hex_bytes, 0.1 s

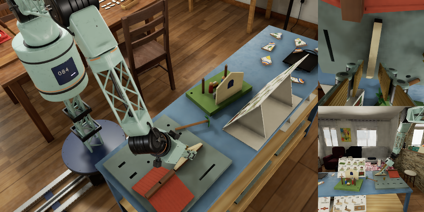R 10 990 670, 41 82 40, -70 0 72, 36. Camera 1064, -8 72 69, 99 11 0

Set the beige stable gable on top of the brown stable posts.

7FF8008008068097FAFFF
